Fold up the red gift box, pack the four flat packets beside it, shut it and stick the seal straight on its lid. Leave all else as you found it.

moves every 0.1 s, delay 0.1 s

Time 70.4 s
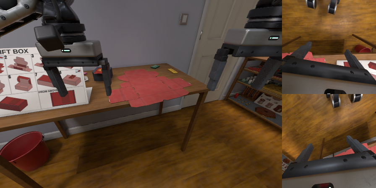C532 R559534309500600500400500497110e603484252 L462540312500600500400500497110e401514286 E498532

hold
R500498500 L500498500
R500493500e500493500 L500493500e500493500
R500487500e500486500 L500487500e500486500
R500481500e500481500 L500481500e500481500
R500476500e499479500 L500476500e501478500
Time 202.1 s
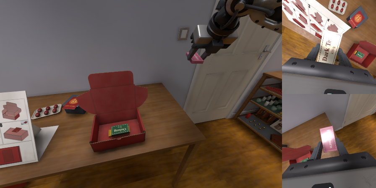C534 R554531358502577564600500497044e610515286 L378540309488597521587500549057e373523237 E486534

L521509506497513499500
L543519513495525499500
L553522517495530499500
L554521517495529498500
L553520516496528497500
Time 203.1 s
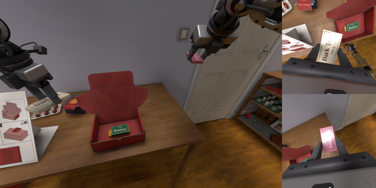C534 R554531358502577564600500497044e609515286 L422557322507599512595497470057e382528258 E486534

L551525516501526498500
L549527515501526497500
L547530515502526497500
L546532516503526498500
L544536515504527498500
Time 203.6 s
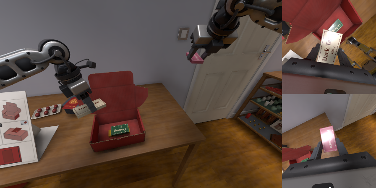C534 R554531358502577564600500497044e610515286 L451574331517598507566494425057e394534273 E486534

L540539514504527498500
L535543514505527498500
L530543512505526498500
L518527507503516498500
L505509503502505499500
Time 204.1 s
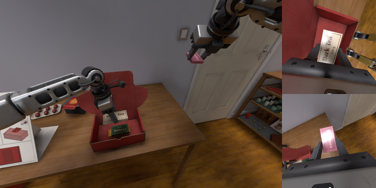C534 R554531358502577564600500497044e609515286 L471595338523597505523499403057e409545282 E486534

L499500501501500500500
hold
L499502500
L499515500
L499529500
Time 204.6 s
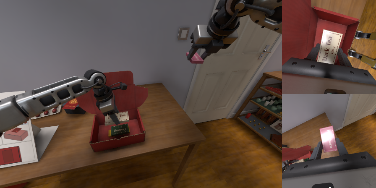C534 R554531358501577564600500497044e609515286 L471597339523597505522500402057e410546282 E486534

L500536499
L500535500
L500527500
L500517500
L500507499
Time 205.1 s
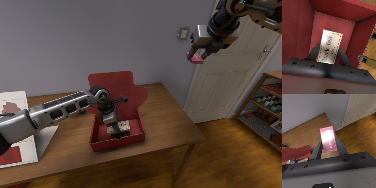C534 R554531358502577564600500497044e610515286 L471614338523597505522500402057e411554281 E486534

L500502499500500500515
L500500500
hold
hold
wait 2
L500485500
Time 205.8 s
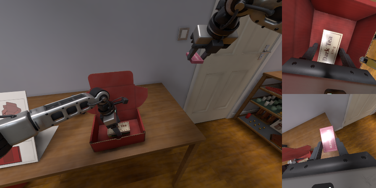C534 R554531358501577564600500497044e610515286 L471615338523597505522500402072e411555281 E486534

L500470500
L500464500
R497502499499498499500 L498464499500500499483
R481512495494488496500 L491459494502500497500
R462523491490478492500 L483454489504500495500
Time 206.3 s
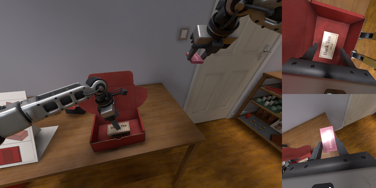C534 R554531358501577564600500498044e609515286 L471601338524597505522500402064e409549282 E486534

R452528488488473490500 L476452490504500495500
R449529487488471491500 L471453493502500496500
R448529486489470494500e477495520 L468456497501500498500
R447530486491469496500 L465459501501500499500
R447531486492469497500 L461461505500500500500
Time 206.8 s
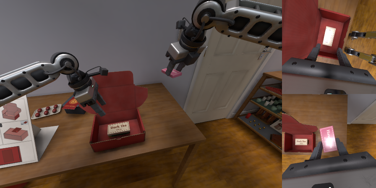C534 R529546352487589543588490547044e599513296 L458576334531595511522504403055e396539274 E486534

R447533486492469499500 L458465510498500502500
R448534486494469501500 L456472516497500505500
R451534487495470502500 L457480522495500508500
R457532489497473503500 L465494526493500510500
R464530492498477504500 L474508528492500512500
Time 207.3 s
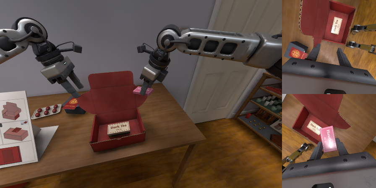C534 R501563345471594519547497588044e584518308 L435559341525597507522502403055e396529274 E486534

R466531492498477505500e481519511 L481512525493500512500
R464538492499474506500e478523511 L490507514
R462544492500472508500 L496503504499500503500
R464548492501472510500
R471544494501476509500
